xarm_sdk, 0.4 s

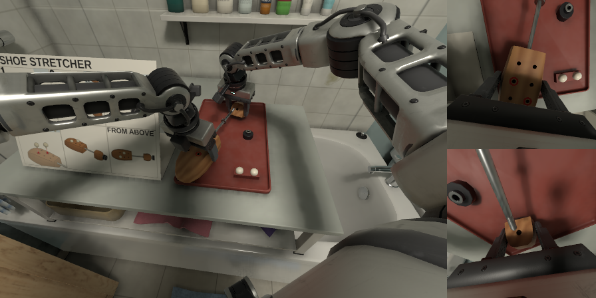R 602 -329 40, 17 -22 -96, 79 61 0, 54. L 441 -121 72, 17 -23 -96, -80 -60 0, 81. Base. Head -26 46. Camera 111 -34 426, 63 -30 -72, -43 -90 0
right.set_servo_cartesian([601.6, -329.0, 39.8, -179.8, 16.0, 127.5])
right.set_gripper_position(420)
left.set_servo_cartesian([441.1, -121.4, 71.8, 179.8, -16.9, -52.8])
left.set_gripper_position(628)
base.move(0.0, 0.0, 0.0)
head.move(-25.6, 46.2)

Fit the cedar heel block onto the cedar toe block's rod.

right.set_servo_cartesian([599.8, -325.6, 28.7, -180.0, 15.0, 127.7])
right.set_gripper_position(341)
left.set_servo_cartesian([441.9, -121.6, 72.0, 179.8, -16.8, -52.8])
left.set_gripper_position(551)
head.move(-25.5, 46.2)
